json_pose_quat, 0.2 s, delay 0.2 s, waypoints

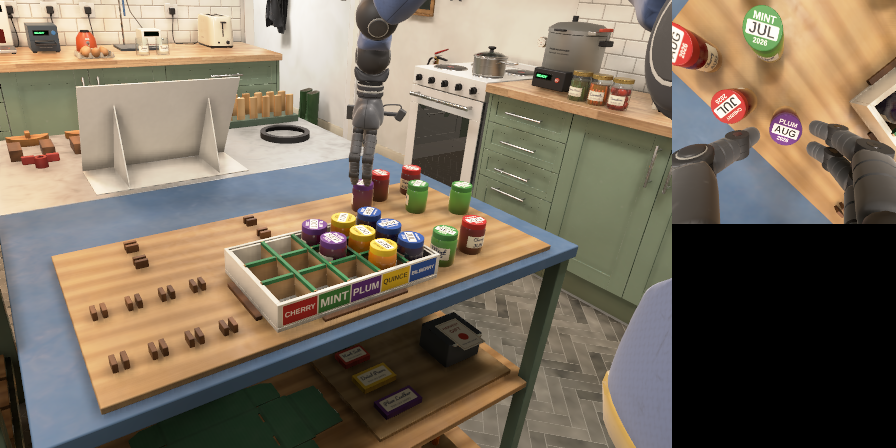R 302 -992 113, 0 0 -100, 23 97 0, 63, tips 0 -43 176, 15 42 178, -15 42 178. Base. Camera 424 172 525, -5 -90 -43, -100 3 5
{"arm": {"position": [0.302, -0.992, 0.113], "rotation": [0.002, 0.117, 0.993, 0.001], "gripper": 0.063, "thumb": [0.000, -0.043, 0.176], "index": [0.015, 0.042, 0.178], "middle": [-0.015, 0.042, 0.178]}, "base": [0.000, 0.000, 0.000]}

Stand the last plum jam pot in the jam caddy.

{"arm": {"position": [0.302, -0.992, 0.087], "rotation": [0.002, 0.117, 0.993, 0.003], "gripper": 0.045, "thumb": [0.000, -0.033, 0.177], "index": [0.015, 0.032, 0.178], "middle": [-0.015, 0.032, 0.178]}}
